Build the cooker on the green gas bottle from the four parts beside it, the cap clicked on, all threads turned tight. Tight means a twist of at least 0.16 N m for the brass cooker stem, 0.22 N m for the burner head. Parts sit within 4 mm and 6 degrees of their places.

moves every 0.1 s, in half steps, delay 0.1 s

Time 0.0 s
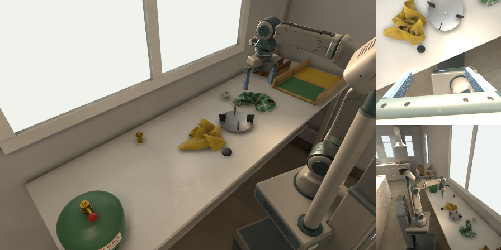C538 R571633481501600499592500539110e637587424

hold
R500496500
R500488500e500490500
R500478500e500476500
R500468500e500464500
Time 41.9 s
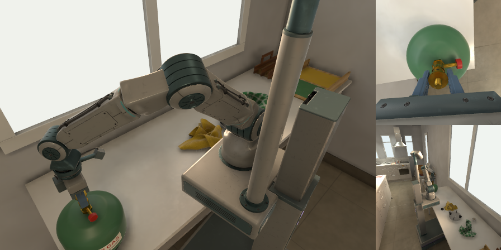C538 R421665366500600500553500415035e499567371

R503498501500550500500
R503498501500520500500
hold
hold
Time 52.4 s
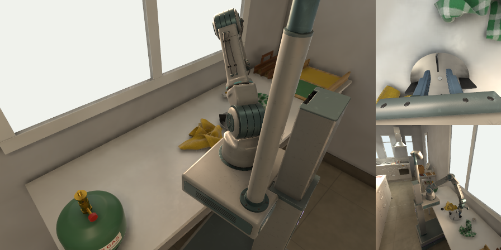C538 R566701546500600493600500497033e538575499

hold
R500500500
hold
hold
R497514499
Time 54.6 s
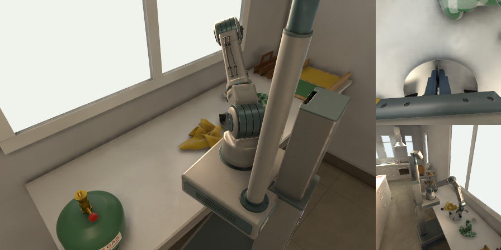C538 R566713546500600494600500497004e539584504

R479424491500490500500e474448462
R462412485500486500500
R440410479500482500500
R424416472497482499500
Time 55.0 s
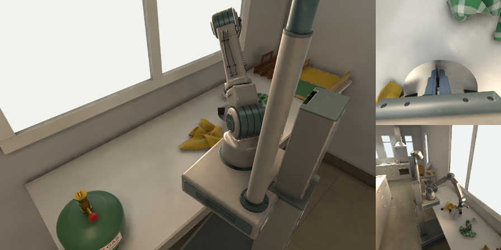C538 R560698544500600495600500505004e535574497

R414428466497482499500
R408436465497482499500
R405442460498480501500
R404448458498480501500
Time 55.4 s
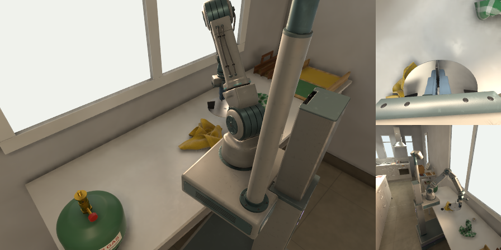C538 R542683537501600495598500519004e526561484

R402452454498482501500
R403454452498482501500
R404458449500482500500
R403460447499480498500
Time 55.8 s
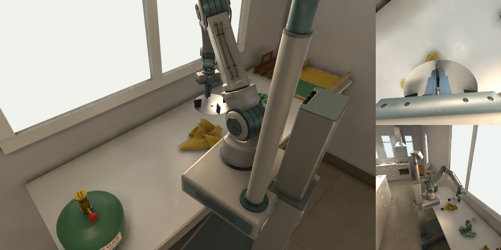C538 R522673528501600495595500532004e520553470

R404462445497480499500
R404462442498482501500e482480444
R407464438498482501500
R406466436497480499500
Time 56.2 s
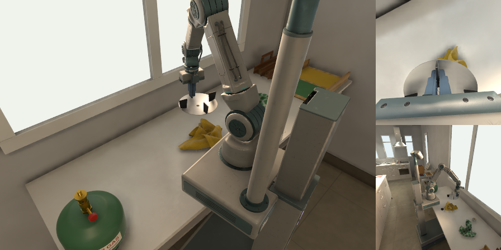C538 R502666516502600495590500545004e516548457

R409468434497480499500
R411468433500482500500
R413468428500482500500
R413470425498482501500
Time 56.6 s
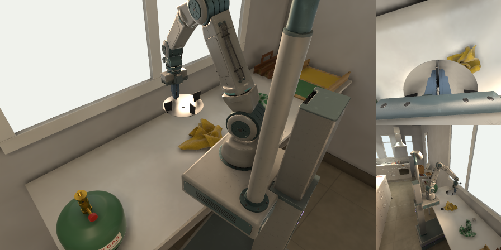C538 R483659502503600496582500557004e515545446

R415472424497480499500
R419472422497480499500
R419472419500482500500
R423474417500482500500
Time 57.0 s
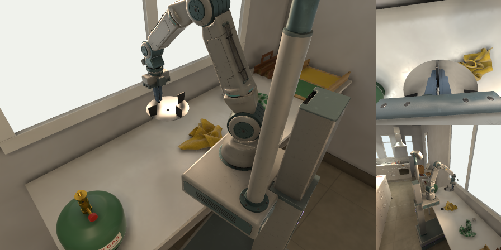C538 R466654486504600496574500567004e514543439

R424474415498480501500
R426474411497480499500
R430474411499482498500
R433478407499482498500
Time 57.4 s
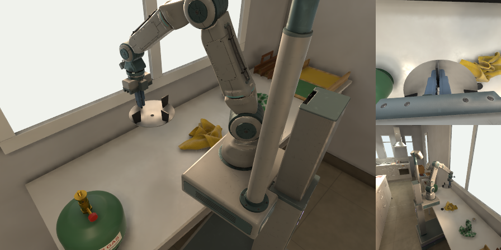C538 R450649468504600497564500577004e512543433

R436480405498482501500
R438480404498482501500e478508469
R440478403499480498500e476510466
R441480400499480498500
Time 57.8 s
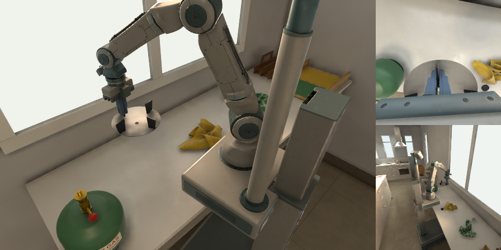C538 R437645448505600497553500585004e509544427

R444482398499480498500
R450482397498482501500
R452484396500482500500
R454484395499482498500
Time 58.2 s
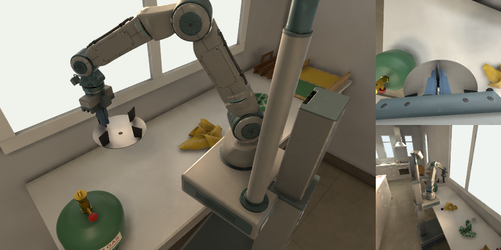C538 R425641427505600498541500591004e503547420

R454486392499480498500
R459488392498480501500
R462492390498482501500
R465494391500482500500
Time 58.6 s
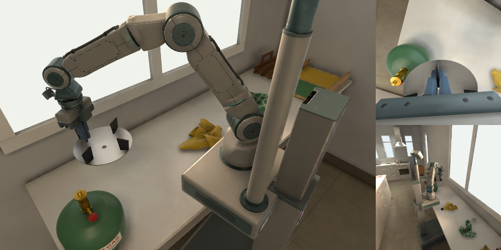C538 R416639404505600499528500596004e497551413

R466498388499480498500
R469500389499480498500
R471510390500482500500
R475520397500482500500
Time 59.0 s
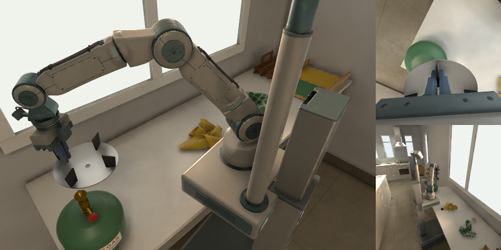C538 R409639381506600499514500599004e489558405

R484524424499486498500
R491522459499492498500
R498516488
R500510496498498501500
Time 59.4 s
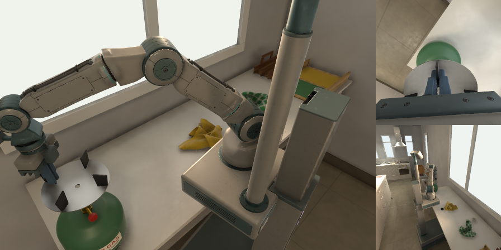C538 R406644367506600500506499600004e483566397

R501506497499498498500
hold
R503500501
R503498501
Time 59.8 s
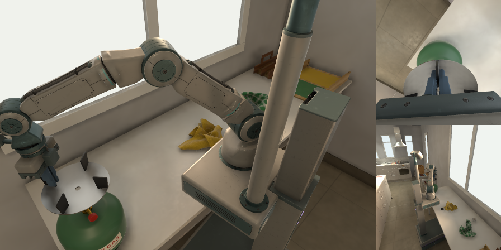C538 R405646367506600500505500600004e483566397

hold
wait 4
R504496502
hold
hold
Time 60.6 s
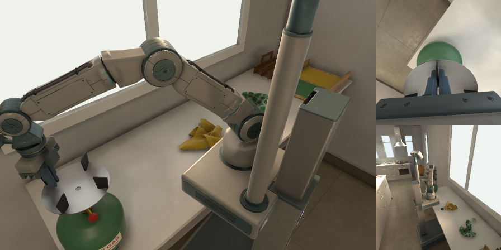C538 R406646367506600500505500600004e483566397

hold
R500498500
R500500500
R500502500
R500504500
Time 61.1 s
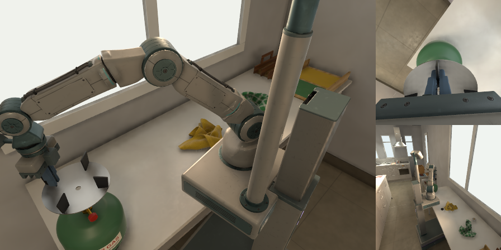C538 R406646367506600500505500600004e483566397

R500506500
R500508500
R500508500
R501508502
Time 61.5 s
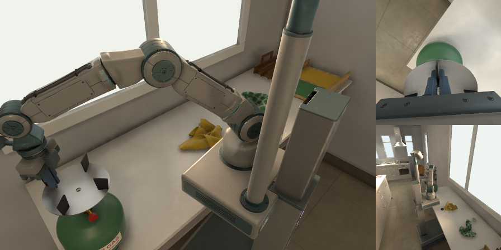C538 R405647367506600500505500600004e482567397

R503510501
R503510501
R502508499
R500508500
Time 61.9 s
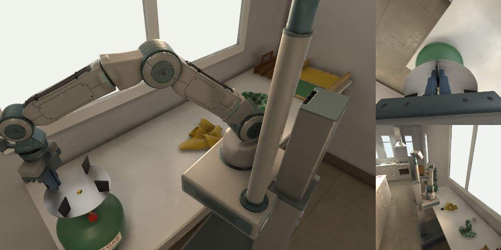C538 R406650367506600500505500600004e482567397

R501510502
R501510502
R503508501e500504493
R503506501
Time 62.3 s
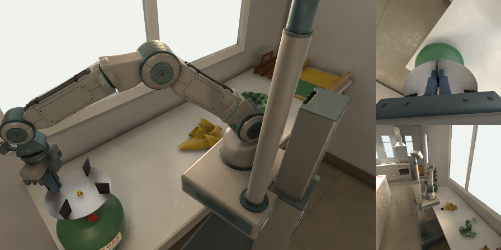C538 R405653367506600500505500600004e481568397

R500496500
hold
hold
R503498501
